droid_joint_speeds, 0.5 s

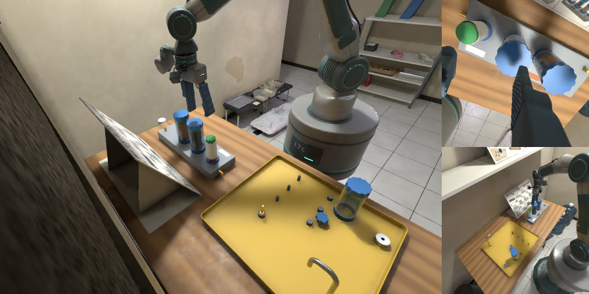R joints 25 25 95 0 60 143, 533 -238 216, 0 0 -100, 20 -98 0, 67. Torso joints 142. Base. Camera 857 328 569, -47 -61 -64, -77 63 -4

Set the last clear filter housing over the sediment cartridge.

[-0.35, -0.34, 0.41, 0.00, -0.06, -0.85, 0.26, 0.000, 0.000, 0.000, 0.000]
